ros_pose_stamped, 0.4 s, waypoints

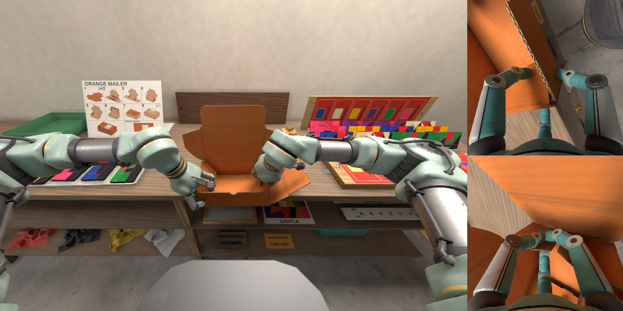R 520 -109 43, 50 1 -87, -76 49 -43, 0, tips 0 -5 145, 5 3 145, -9 4 146. L 441 103 38, 21 -28 -94, -98 -6 -21, 43, tips 0 30 146, 27 -16 146, -23 -14 145. Base. Head 0 37. Camera 112 0 452, 79 0 -61, 0 -100 0
right_pose: {position: {x: 0.5197, y: -0.1095, z: 0.0434}, orientation: {x: -0.491, y: 0.833, z: -0.125, w: 0.224}}
right_gripper: {position: 0.0000}
right_thumb: {thumb_x: 0.0000, thumb_y: -0.0053, thumb_z: 0.1445}
right_index: {index_x: 0.0046, index_y: 0.0029, index_z: 0.1449}
right_middle: {middle_x: -0.0092, middle_y: 0.0035, middle_z: 0.1464}
left_pose: {position: {x: 0.4410, y: 0.1032, z: 0.0380}, orientation: {x: 0.706, y: -0.685, z: 0.178, w: 0.027}}
left_gripper: {position: 0.0430}
left_thumb: {thumb_x: 0.0000, thumb_y: 0.0299, thumb_z: 0.1456}
left_index: {index_x: 0.0270, index_y: -0.0161, index_z: 0.1457}
left_middle: {middle_x: -0.0235, middle_y: -0.0136, middle_z: 0.1451}
base: {forward: 0.0000, left: 0.0000, turn_left: 0.000}
head: {pan: 0.000, tilt: 0.650}

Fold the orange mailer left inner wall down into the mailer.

right_pose: {position: {x: 0.5199, y: -0.1095, z: 0.0428}, orientation: {x: -0.491, y: 0.833, z: -0.124, w: 0.222}}
right_gripper: {position: 0.0445}
right_thumb: {thumb_x: 0.0000, thumb_y: 0.0229, thumb_z: 0.1221}
right_index: {index_x: -0.0299, index_y: -0.0166, index_z: 0.1087}
right_middle: {middle_x: 0.0295, middle_y: -0.0168, middle_z: 0.1073}
left_pose: {position: {x: 0.4411, y: 0.1030, z: 0.0379}, orientation: {x: 0.706, y: -0.685, z: 0.178, w: 0.027}}
left_gripper: {position: 0.0216}
left_thumb: {thumb_x: 0.0000, thumb_y: 0.0200, thumb_z: 0.1429}
left_index: {index_x: 0.0152, index_y: -0.0096, index_z: 0.1421}
left_middle: {middle_x: -0.0103, middle_y: -0.0052, middle_z: 0.1401}
base: {forward: 0.0001, left: 0.0001, turn_left: 0.000}
head: {pan: -0.001, tilt: 0.650}
